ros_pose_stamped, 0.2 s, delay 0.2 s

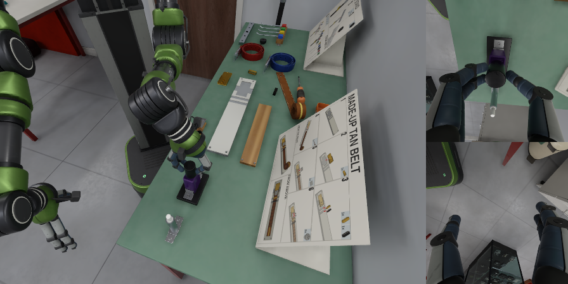R 635 -246 906, 0 0 -100, 100 0 0, 126, tips 0 -75 146, 12 74 147, -12 74 147. L 637 112 985, -3 -3 -100, 64 77 -4, 30, tips 0 24 145, 12 -23 146, -12 -23 146. Base. Camera 957 72 1507, -58 20 -79, 33 94 -1
right_pose: {position: {x: 0.6352, y: -0.2458, z: 0.9057}, orientation: {x: -0.707, y: -0.707, z: 0.001, w: 0.001}}
right_gripper: {position: 0.1261}
right_thumb: {thumb_x: 0.0000, thumb_y: -0.0748, thumb_z: 0.1456}
right_index: {index_x: 0.0115, index_y: 0.0736, index_z: 0.1467}
right_middle: {middle_x: -0.0115, middle_y: 0.0736, middle_z: 0.1467}
left_pose: {position: {x: 0.6365, y: 0.1125, z: 0.9848}, orientation: {x: -0.341, y: -0.940, z: 0.019, w: 0.008}}
left_gripper: {position: 0.0297}
left_thumb: {thumb_x: 0.0000, thumb_y: 0.0236, thumb_z: 0.1455}
left_index: {index_x: 0.0115, index_y: -0.0232, index_z: 0.1463}
left_middle: {middle_x: -0.0115, middle_y: -0.0233, middle_z: 0.1463}
base: {forward: 0.0000, left: 0.0000, turn_left: 0.000}

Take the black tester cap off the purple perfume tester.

right_pose: {position: {x: 0.6353, y: -0.2457, z: 0.9057}, orientation: {x: -0.707, y: -0.707, z: 0.001, w: 0.002}}
left_pose: {position: {x: 0.6364, y: 0.1124, z: 0.9834}, orientation: {x: -0.340, y: -0.940, z: 0.019, w: 0.007}}
left_gripper: {position: 0.0085}
left_thumb: {thumb_x: 0.0000, thumb_y: -0.0015, thumb_z: 0.1337}
left_index: {index_x: 0.0115, index_y: -0.0042, index_z: 0.1393}
left_middle: {middle_x: -0.0115, middle_y: -0.0034, middle_z: 0.1394}
base: {forward: 0.0000, left: 0.0001, turn_left: 0.000}
